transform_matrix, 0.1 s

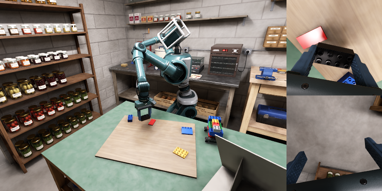R 396 -309 218, 0 0 -100, 0 100 0, 110. L 255 493 72, 1 -1 -100, 82 57 0, 63. Base. Camera 136 1304 597, 13 -90 -41, -99 -13 -5
right matrix: -1.000 0.000 0.000 0.396 0.000 1.000 0.000 -0.309 0.000 0.000 -1.000 0.218; gripper: 0.110
left matrix: -0.571 0.821 0.011 0.255 0.821 0.571 -0.011 0.493 -0.015 0.002 -1.000 0.072; gripper: 0.063
base: 0.000 0.000 0.000

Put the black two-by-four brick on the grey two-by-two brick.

right matrix: -1.000 0.000 0.000 0.396 0.000 1.000 0.000 -0.308 0.000 0.000 -1.000 0.218
left matrix: -0.807 0.590 0.009 0.200 0.590 0.807 -0.014 0.512 -0.015 -0.006 -1.000 0.085; gripper: 0.053
